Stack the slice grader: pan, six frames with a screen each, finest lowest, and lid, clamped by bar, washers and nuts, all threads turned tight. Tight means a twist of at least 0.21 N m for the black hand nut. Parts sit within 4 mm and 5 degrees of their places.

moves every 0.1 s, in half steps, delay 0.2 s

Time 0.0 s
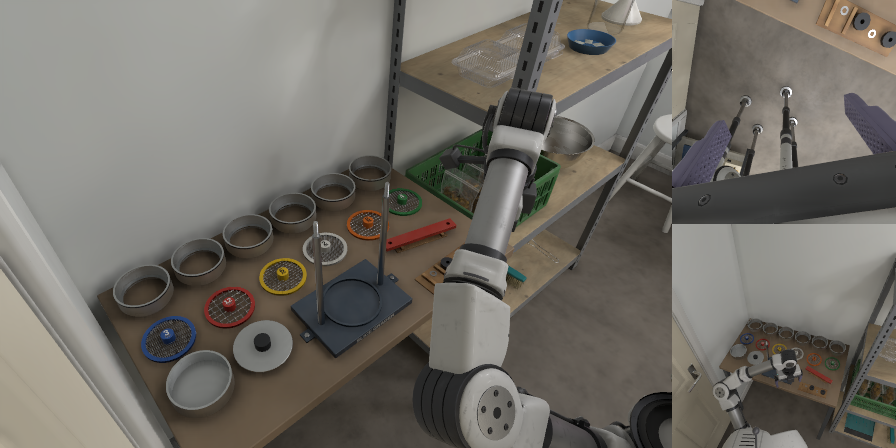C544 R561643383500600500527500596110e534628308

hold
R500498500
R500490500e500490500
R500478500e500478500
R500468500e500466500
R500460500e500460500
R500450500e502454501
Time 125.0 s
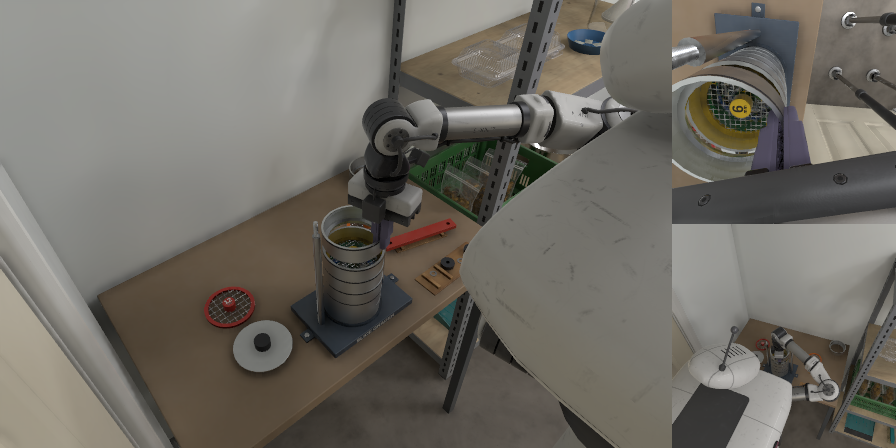C544 R518653394500600500584500445003e607605406

R499514502496500503500
R499514502
R500512500
R501510498
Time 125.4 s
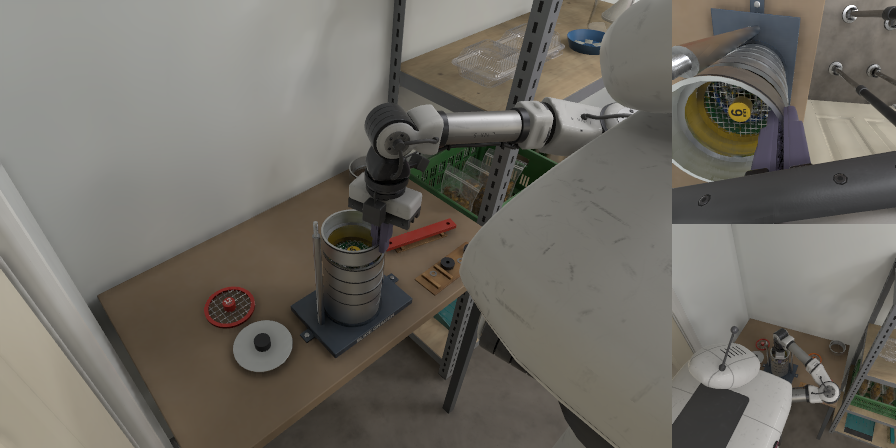C544 R518656395498600497584500445003e608608406

R499508497
hold
hold
hold
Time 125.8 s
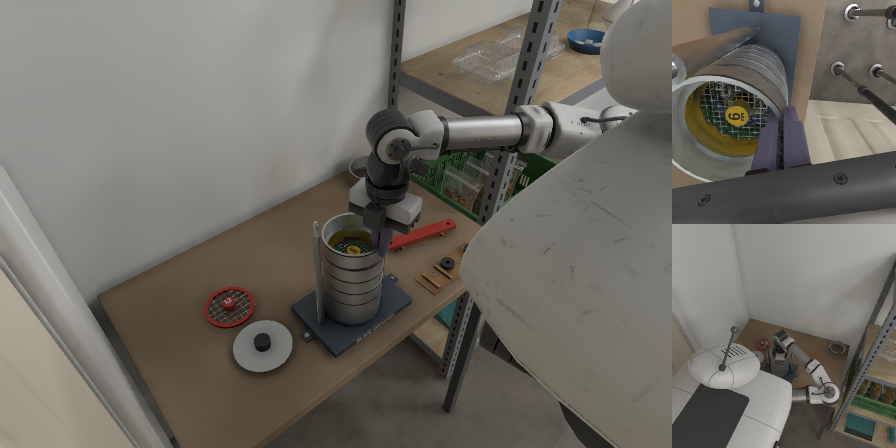C544 R518658394497600497583501445003e609610406

R500502500498500499514
hold
hold
hold
hold
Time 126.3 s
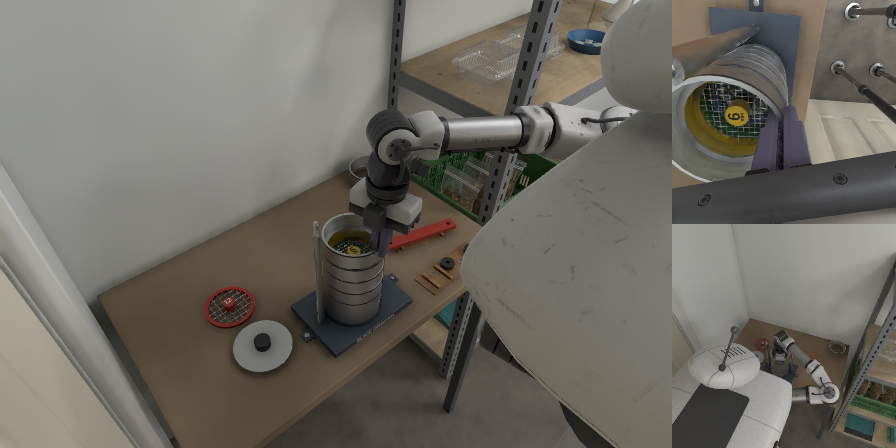C544 R518658395497600497583501445003e609610406

hold
R500494500
R500482500
R497466501
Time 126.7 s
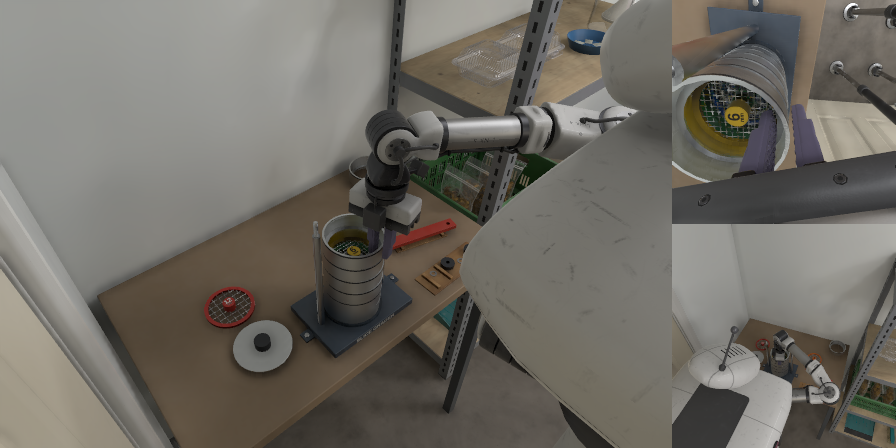C544 R518658394498600497583500445017e608610406

R495450504500502500500
R485452515500506500529
R467470528500512500500
R448488545501518498500
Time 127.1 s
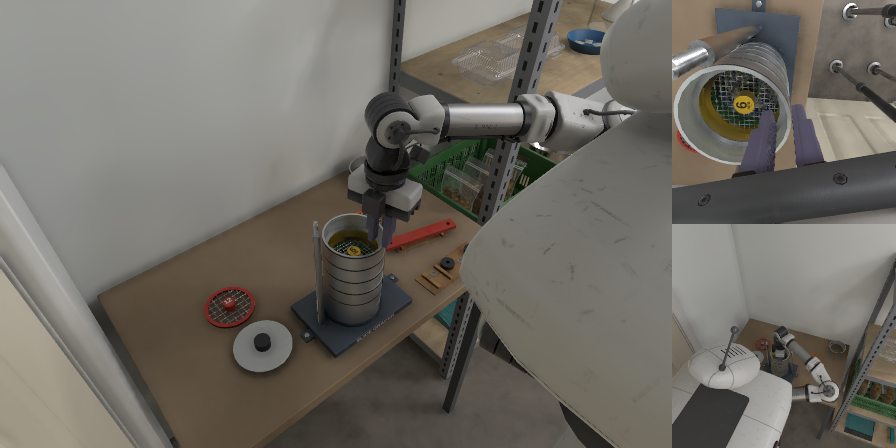C544 R517650395497600497583500444017e608607406

R433496561501522498500
R431500572501526498500
R443502580503528499500
R468502585502528501500
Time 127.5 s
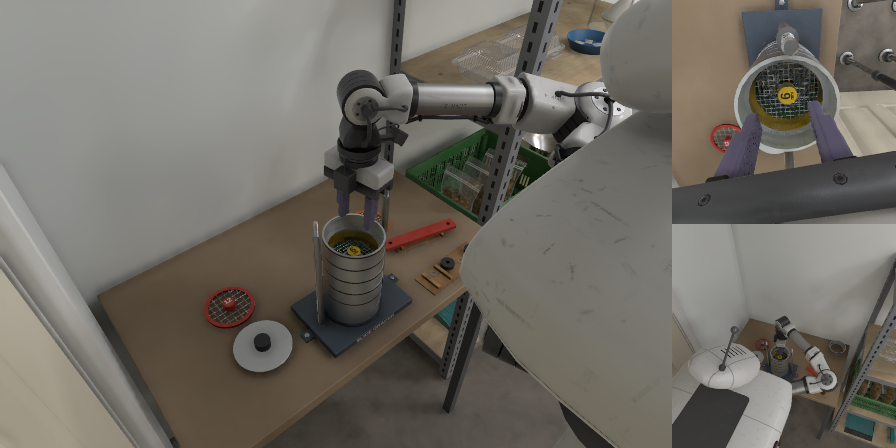C544 R505647406498600497574499433046e598602410

R497504585502526501500
R521516587503526499500
R532534588503528499500
R533550586500528500500
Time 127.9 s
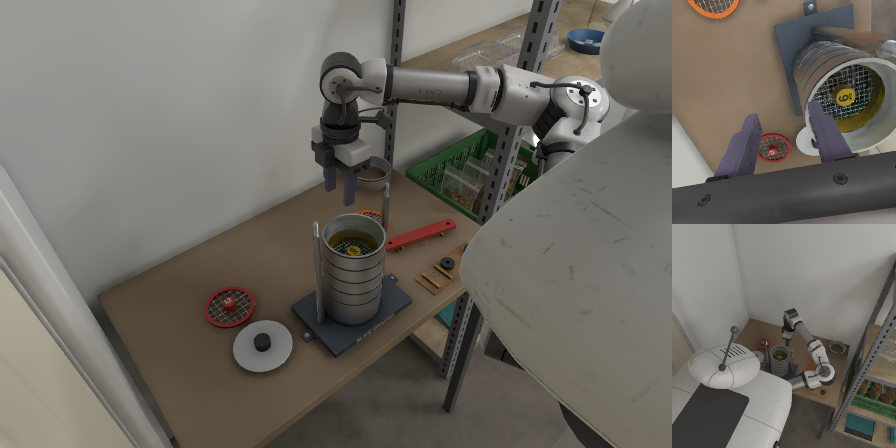C544 R501648424498600498559500420046e590600413

R533562582501528498500
R532570576503528499500
R527576572503528499500
R528578570501528498500
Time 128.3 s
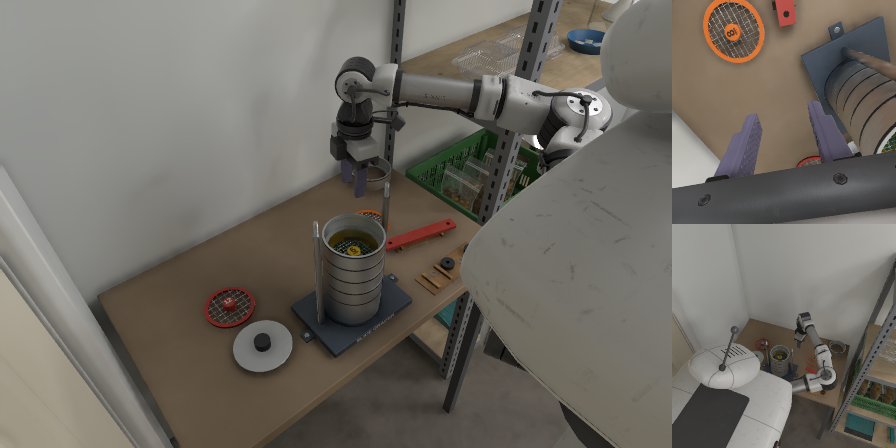C544 R508659442499600499541499409046e593606413

R526578569501528498500
R525580563503524499500
R521584554503520499500
R515580540500516500500
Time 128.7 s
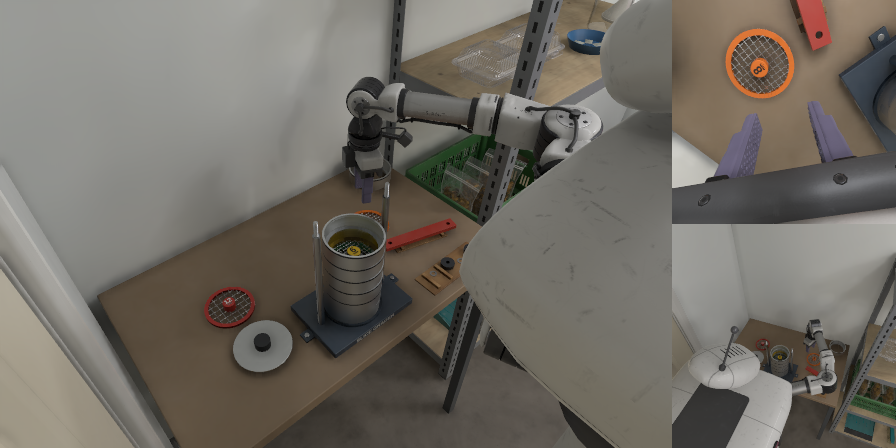C544 R514673455499600499524499403046e594614415

R508568523500510500500
R504548509
R501528503
R500514500
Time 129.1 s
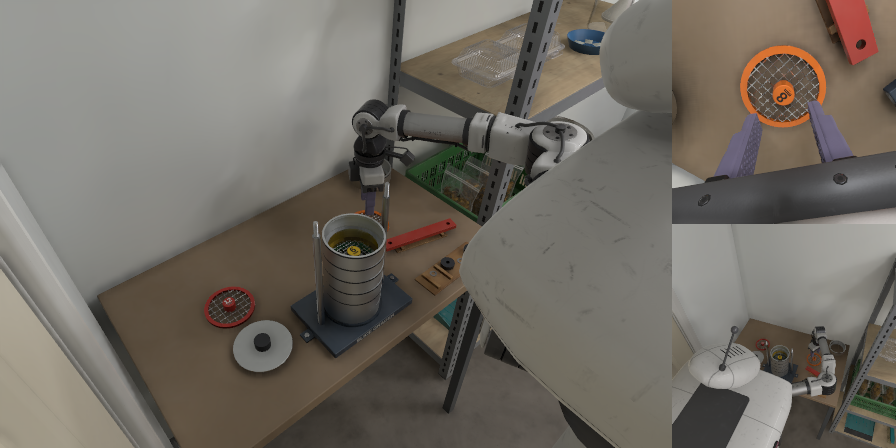C544 R517691464500600499512499401046e593622416

R500506500
hold
hold
R501512498
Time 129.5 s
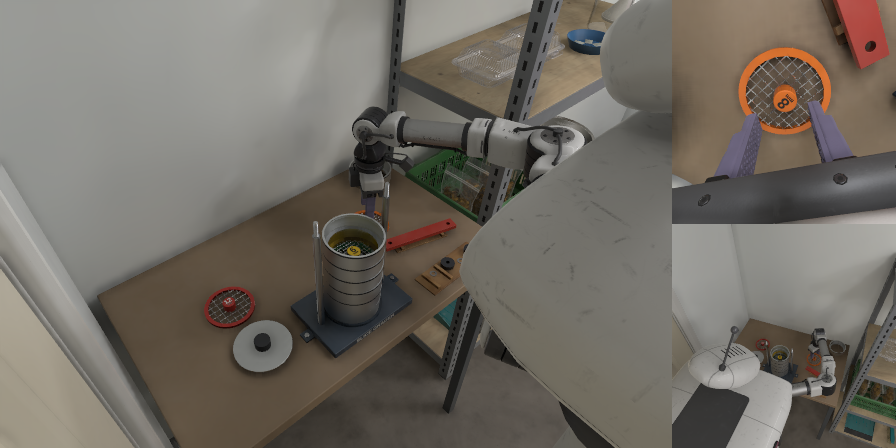C544 R518694464500600500512500401046e593624416

R503524499
R503534499500502500500
R504538497
R504532497
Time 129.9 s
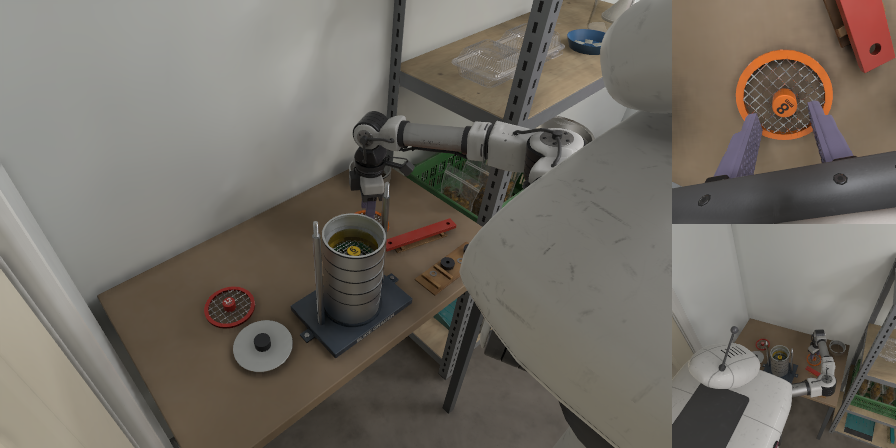C544 R518698464500600500512500401046e593625416

R500520500
R500510500
R500504500
hold
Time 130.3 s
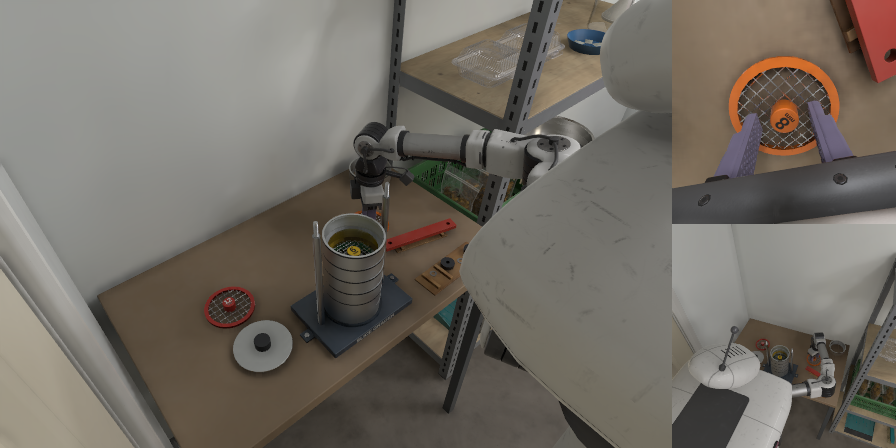C544 R518703464500600500511500401046e593628416

R500498500500500500460
R500500500500500500460
R500500500500500500460
hold
R500500500500500500460
hold
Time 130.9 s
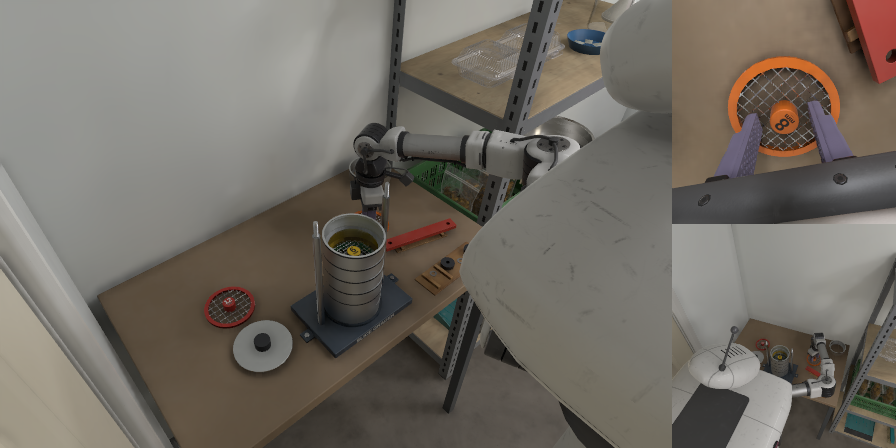C544 R518704464500600500511500401040e593629416

hold
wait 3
R500488500
R500472500
R500448500
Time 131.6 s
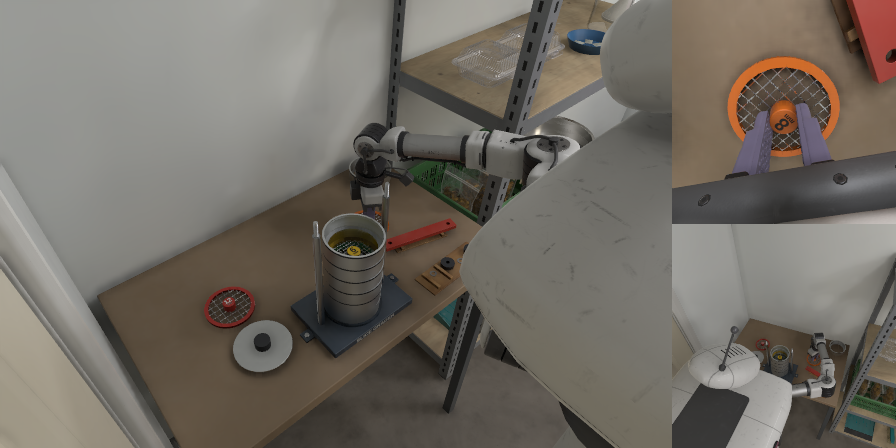C544 R518704464500600500511500401024e593629416

R499428497
R496412486
R489404474
R485402465
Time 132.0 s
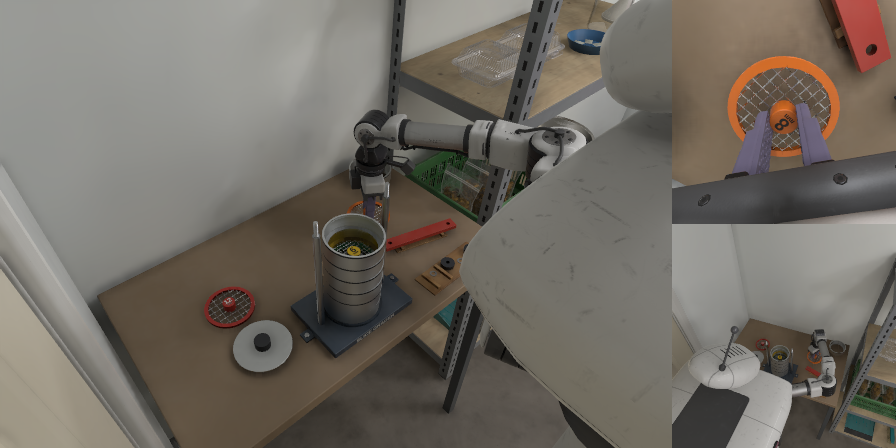C544 R518694464500600500511500401024e594623416

R482404461
R482406458
R483408456
R481412451
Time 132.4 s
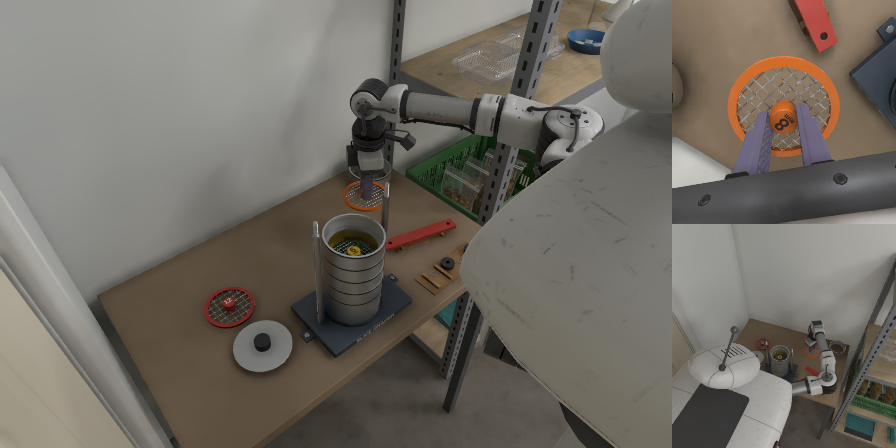C544 R515673457500600500511500401024e595612414

R477418442
R471430432
R467442423
R464460415
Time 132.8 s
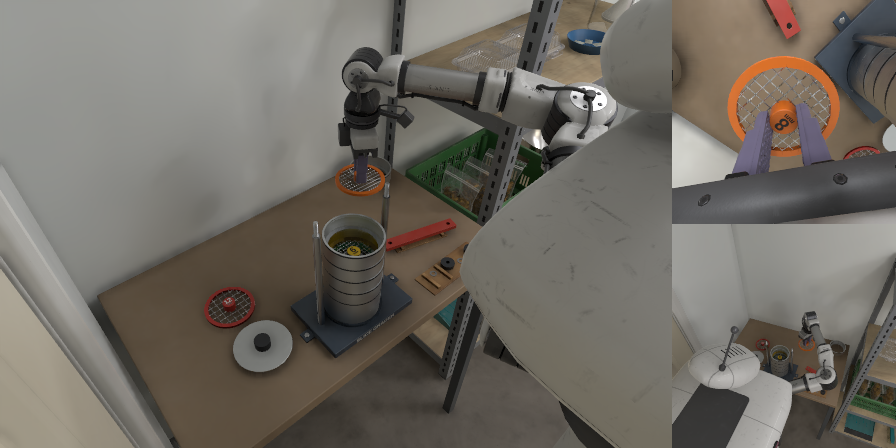C544 R511654446499600500511500401024e594602412

R464476408
R468488403
R478496402498500499500e487504507
R501500405e501524510
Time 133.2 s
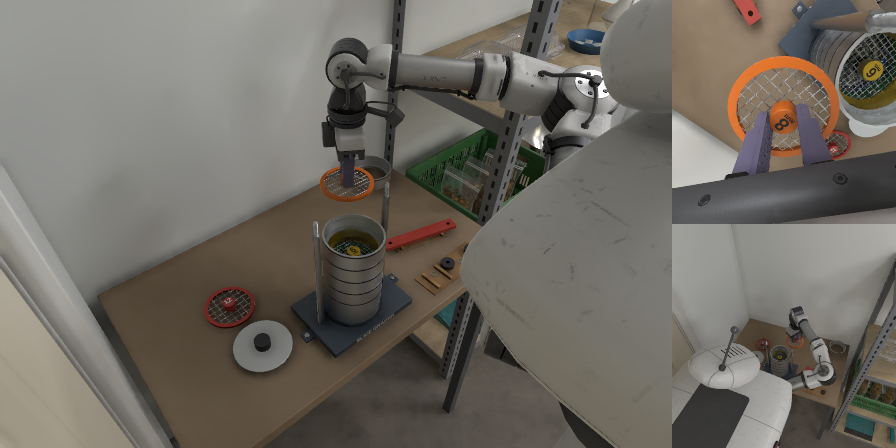C544 R503644428500600500511500401024e591594410

R522502414e521518500
R532508437e528508490
R527516458
R516518479
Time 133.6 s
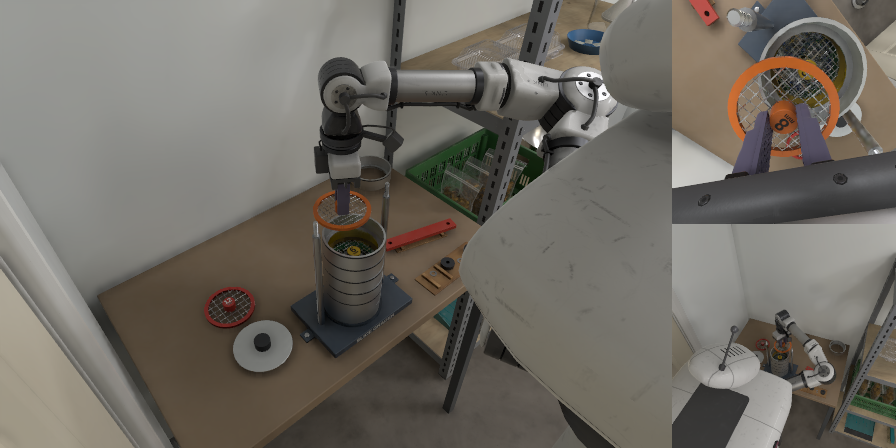C544 R502644408500600500511500401024e592596411

R506516494
hold
hold
R500500500
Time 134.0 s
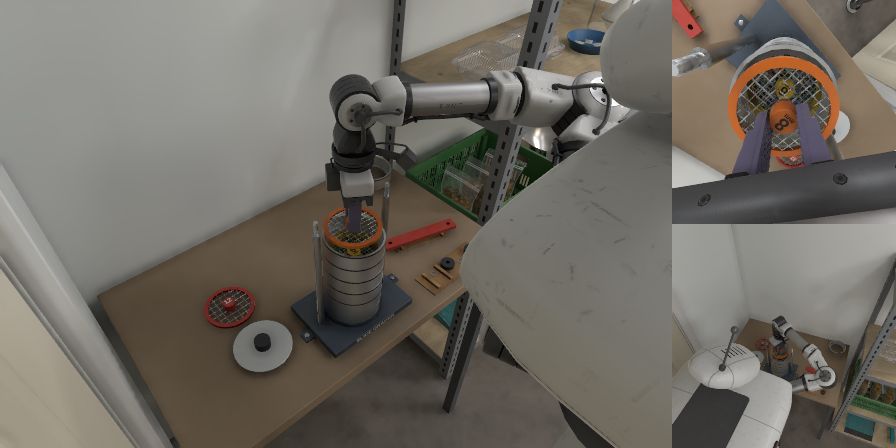C544 R506648402500600500511500401024e595597409

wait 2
R503504499500500504500
R503508499500500509500
R503512499500500509500
R501514498499498506500
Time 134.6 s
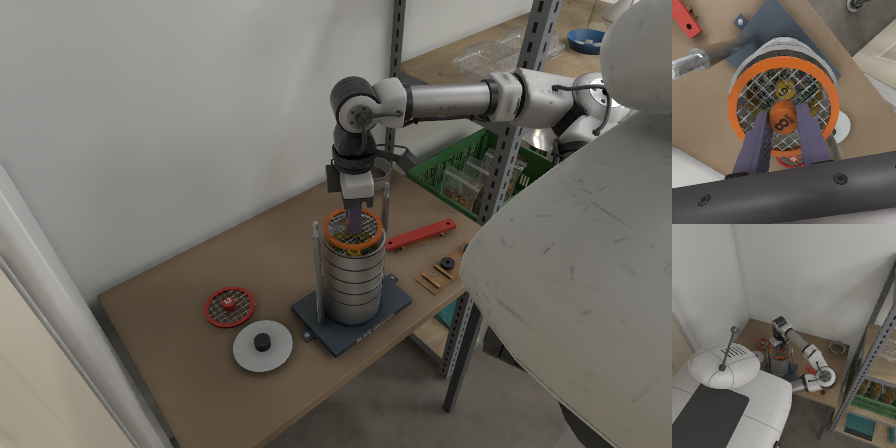C544 R506648402499600500511500401024e596598409

R501518498
R503520499
R500526500
R500530500
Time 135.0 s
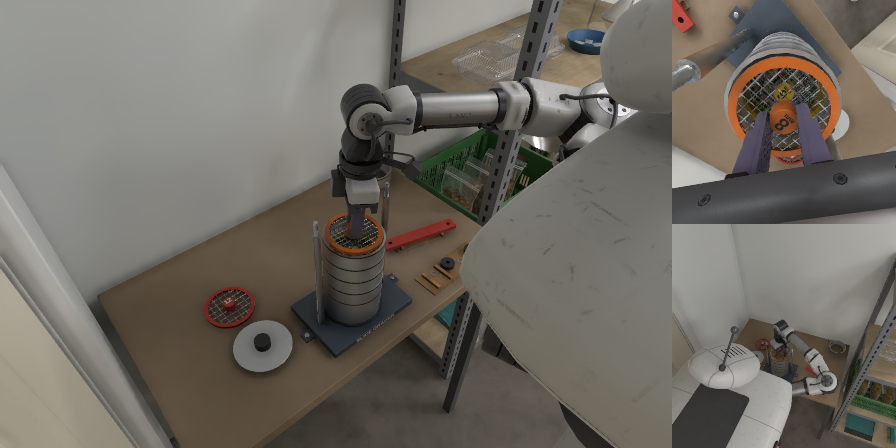C544 R506651402494600499512500401024e600602409

R498526499
R500518500
R500508500
hold
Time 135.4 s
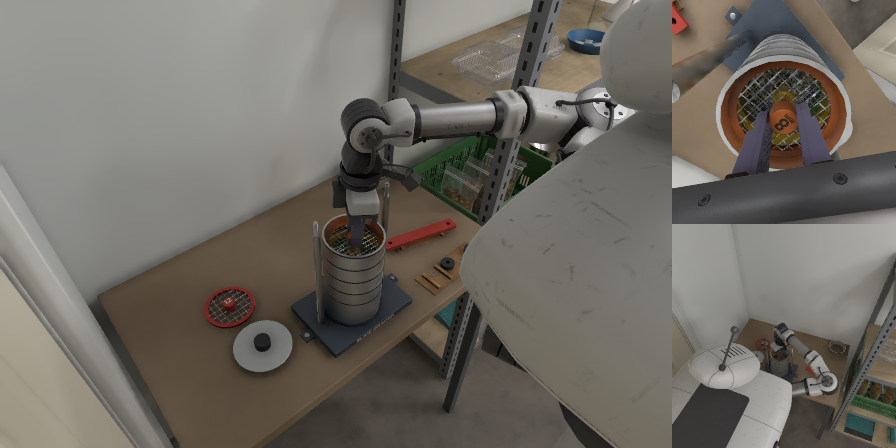C544 R507657402494600499512500401024e600604410

hold
R500500500500500500516
hold
hold
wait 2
